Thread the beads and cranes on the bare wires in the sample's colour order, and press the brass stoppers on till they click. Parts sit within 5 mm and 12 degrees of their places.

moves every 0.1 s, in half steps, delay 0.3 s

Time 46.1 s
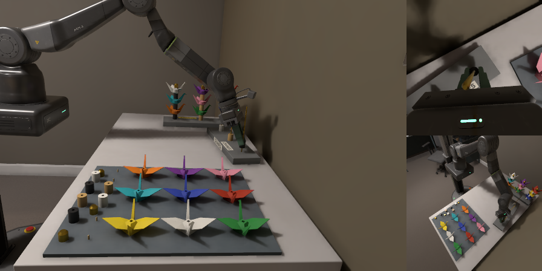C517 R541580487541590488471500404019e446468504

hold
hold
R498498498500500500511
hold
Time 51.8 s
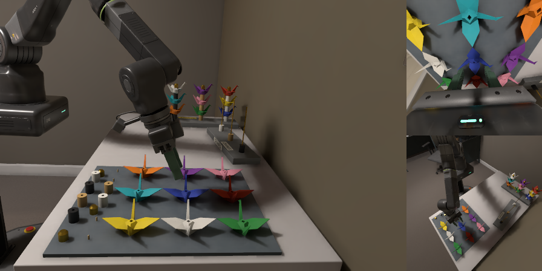C517 R491573407538592504490500600049e423449450

R498516502
R500532500500500498500
R500542500
R498542500
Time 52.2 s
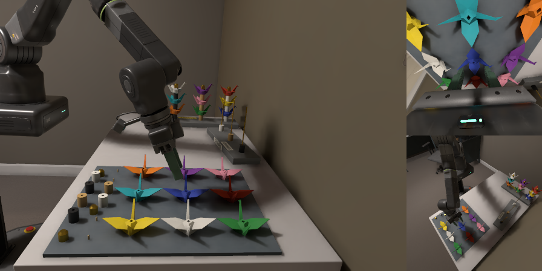C517 R491574408538592504490500600049e423450450

R498536500
R498528500
R496522502
R498514502
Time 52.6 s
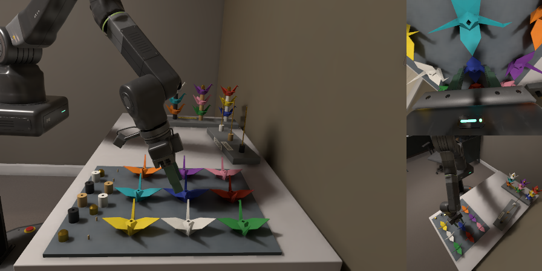C517 R491583407539592504490500600049e426455448

R498508502
hold
hold
R498498502500500500487
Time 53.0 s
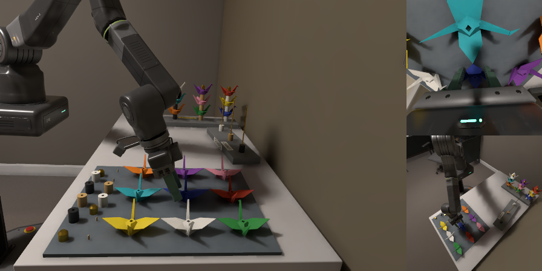C517 R491587407539592504490500600049e428459447

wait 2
R498496500
hold
R498498500500500500497
hold
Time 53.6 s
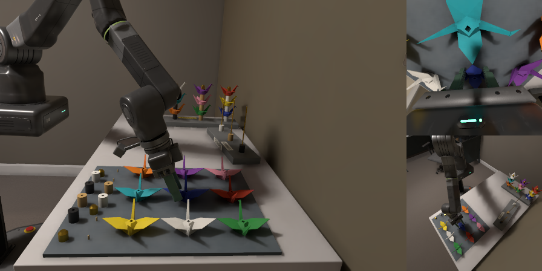C517 R491588407539592504490500600037e428459446

R498498502
hold
hold
hold
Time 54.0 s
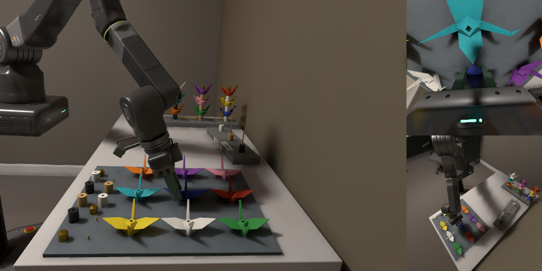C517 R491588407539592504490500600036e428459446

hold
R498486500
R499472504
R500450514
R504436532
R512432559
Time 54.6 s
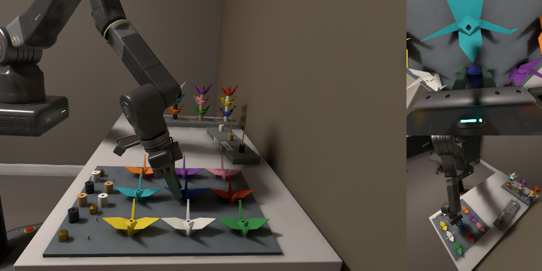C517 R491586407539592504490500600035e428459447

R517440585500498500500
R521450600500496500500
R522460604500496500500
R522464606500496500500
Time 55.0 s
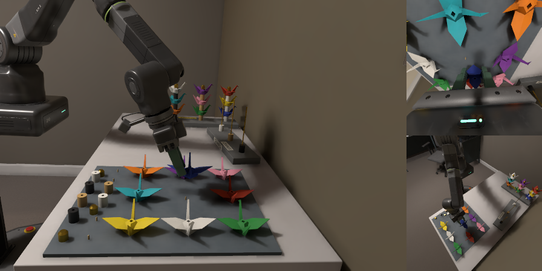C517 R493573416539592504490500600034e425449453

R520466606500496500500
R520466608500496500500
R522466606500496500500
R522466606500496500500
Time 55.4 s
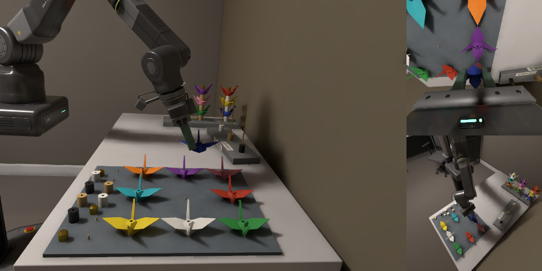C517 R498565439539592505487500599034e424441468

R520466606500496500500
R520466606500496498500
R522466606502496498500
R522468606502496500500
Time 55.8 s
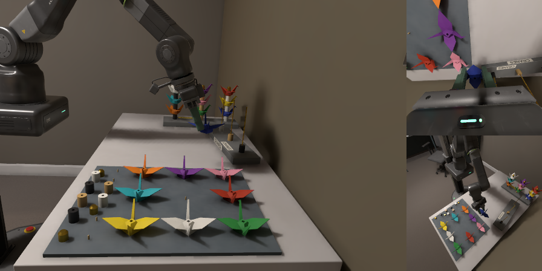C517 R503558461538592506485500599034e423435482

R522466606500496500500
R522466606500496500500
R522466606500496500500
R522468604500496500500
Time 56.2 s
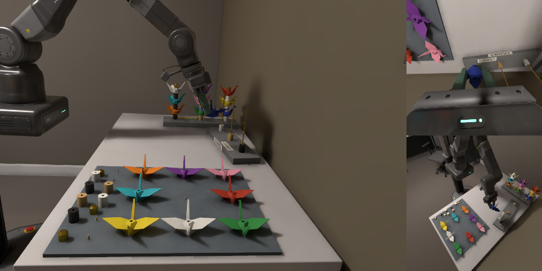C517 R507551484538592507482500598034e421432495

R522466606502496500500
R520466606502496500500
R520468604500496498500
R522472604500496498500
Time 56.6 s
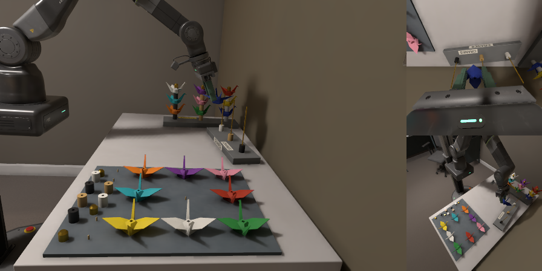C517 R513544507538592508479501598034e419431506

R522476604500496500500
R520486594502496500500
R516494579
R511504555
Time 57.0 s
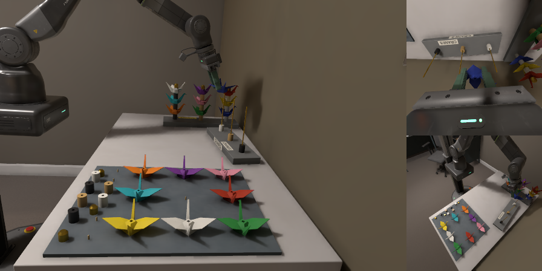C517 R518538530538592509476501597034e418432517

R505510536
R502512516500498500500
R501508506
hold
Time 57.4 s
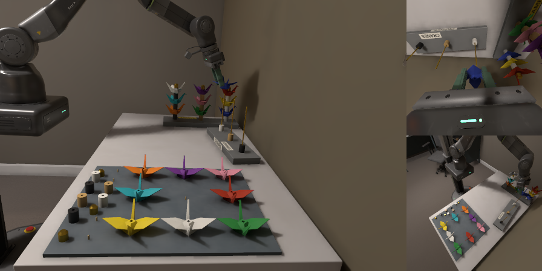C517 R521538545538592510475500597034e420436525

hold
hold
hold
hold
R497498494
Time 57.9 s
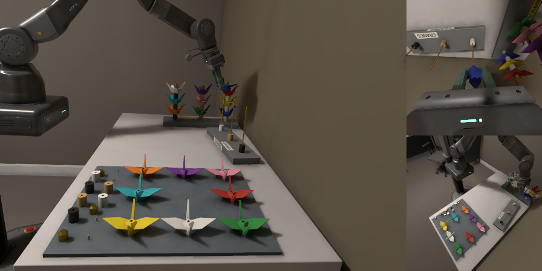C517 R521539547538592510474500597034e421438527

hold
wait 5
R498504498500502500500
R498510498500504500500
R498512498500504500500
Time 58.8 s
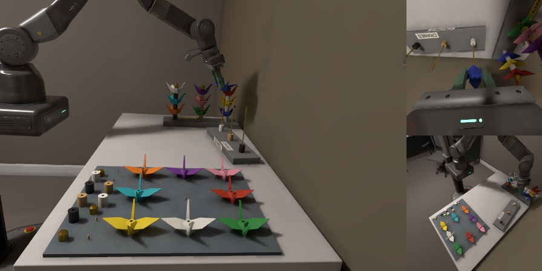C517 R521539547538592510474500597034e421438526

R500512500
R500514500500502500500
R498516498
R498524498
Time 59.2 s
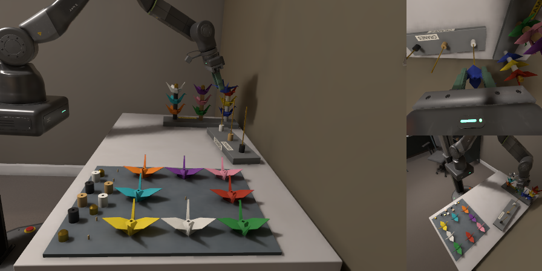C517 R521542546538592509477500597034e421438527

R498536498
R498550498
R498562498
R498572498
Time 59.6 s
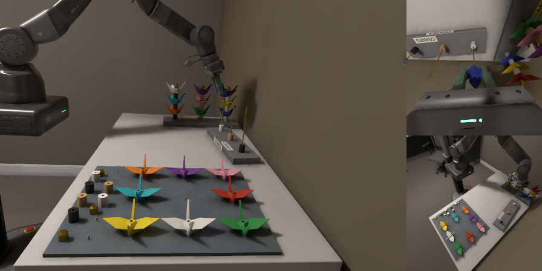C517 R521546547538592509477500597034e423440528

R498578498
R498574498
R498566498
R498550498
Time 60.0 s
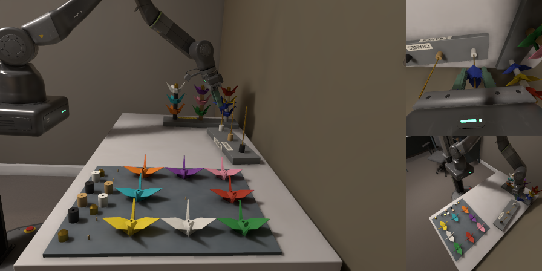C517 R521561547538592508477500597034e428447529

R498534498
R498518498
R498510498
hold
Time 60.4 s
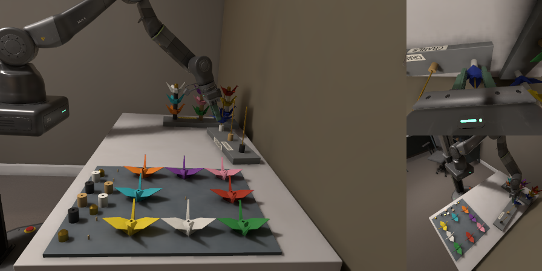C517 R521574547538592509477500597034e433455532

hold
hold
R500498500500500500514
hold
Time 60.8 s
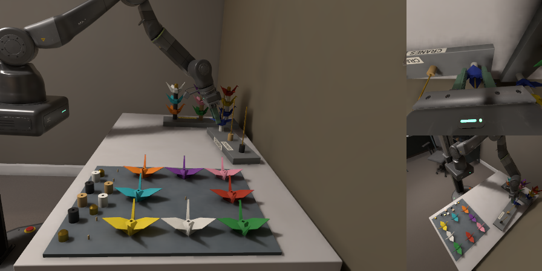C517 R521576546538592509477500597034e434457532

hold
hold
hold
hold
R498492498
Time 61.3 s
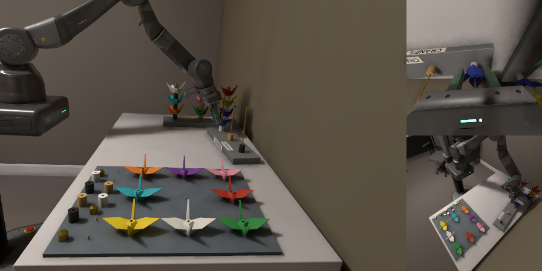C517 R521576547538592509477500597048e434457532

R498482498
R498460498
R498436498
R498414498
R498396498
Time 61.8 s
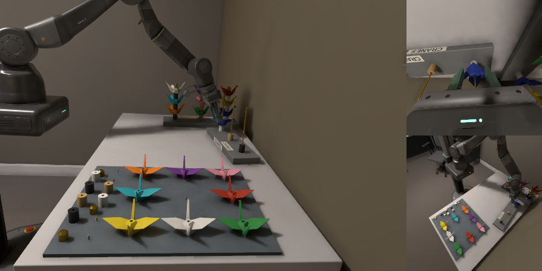C517 R521574547538592508477500597048e433456532

R499394494
R498402486
R499426464
R499454430
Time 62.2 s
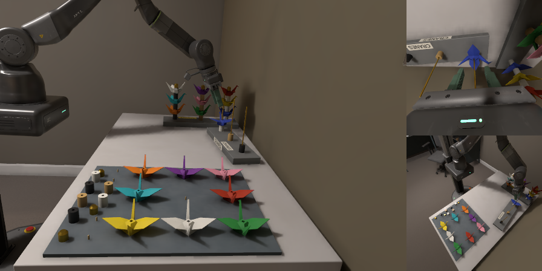C517 R521555547538592509477500597048e427446529

R500482403502502500500
R500500391
R498512389500502500500
R498518389498504500500
